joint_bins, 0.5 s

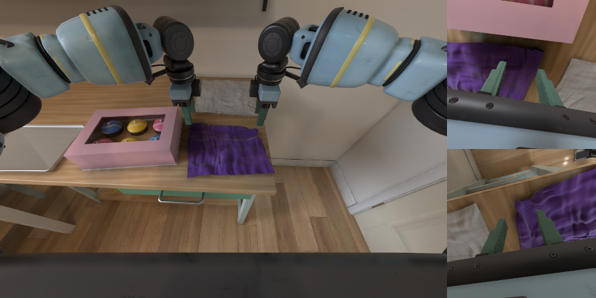R joints 129 23 -96 79 99 -89 -32, 588 -117 84, 1 1 -100, -100 5 -1, 50. L joints 130 21 -97 76 100 -89 -38, 592 108 85, 0 -1 -100, 100 -4 0, 50. Torso joints 368. Base. Head 0 52. Camera 203 0 402, 62 0 -79, 0 -100 0

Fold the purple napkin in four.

139 136 131 154 135 124 131 116 140 140 129 164 136 126 165 116 127 128 128 128 128 128
